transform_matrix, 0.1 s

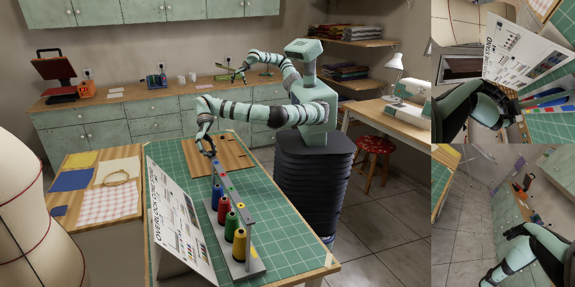R 400 -400 1141, 0 0 -100, 91 -42 0, 81, tips 13 -10 103, 18 89 104, 3 90 105. L 550 494 1116, -53 37 -76, -58 -82 0, 20, tips 12 -21 104, 19 -54 105, 5 -53 104. Base. Camera 488 1316 1607, 5 -88 -48, -100 -3 -4
right matrix: 0.422 0.907 -0.002 0.400 0.907 -0.422 -0.004 -0.400 -0.004 0.000 -1.000 1.141; gripper: 0.081; thumb: 0.013 -0.010 0.103; index: 0.018 0.089 0.104; middle: 0.003 0.090 0.105
left matrix: 0.626 -0.575 -0.526 0.550 -0.439 -0.818 0.372 0.494 -0.644 -0.002 -0.765 1.116; gripper: 0.020; thumb: 0.012 -0.021 0.104; index: 0.019 -0.054 0.105; middle: 0.005 -0.053 0.104
base: 0.000 0.000 0.000

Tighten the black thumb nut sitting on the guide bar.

right matrix: 0.422 0.907 -0.002 0.400 0.907 -0.422 -0.004 -0.399 -0.004 0.000 -1.000 1.141
left matrix: 0.552 -0.694 -0.463 0.550 -0.530 -0.720 0.448 0.494 -0.644 -0.002 -0.765 1.116; gripper: 0.005; thumb: 0.015 -0.049 0.093; index: 0.018 -0.040 0.100; middle: 0.004 -0.042 0.099
